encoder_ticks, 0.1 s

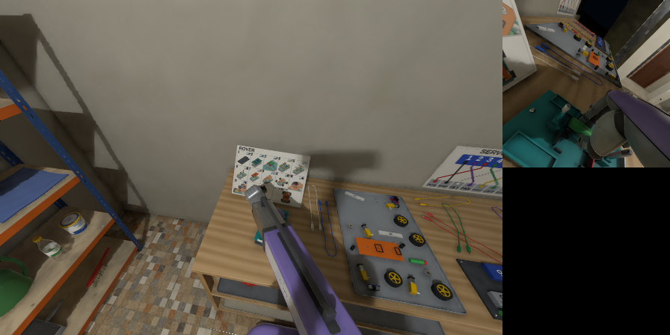R joints -27 78 121 -30 -99 132, 583 149 860, 7 -1 -100, -22 -97 -1, 13, tips 14 33 122, 24 61 122, 7 61 123, -8 29 64, -17 31 56. Torso joints 691. Base. Camera 46 186 1680, 75 13 -65, 17 -99 0
1746,2931,121,1705,922,3547,13,14,33,122,24,61,122,7,61,123,-8,29,64,-17,31,56,691,0,0,2048

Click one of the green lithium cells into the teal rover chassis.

1753,2929,131,1719,903,3523,0,17,60,110,22,49,119,6,46,116,-8,29,63,-16,31,57,691,0,0,2048
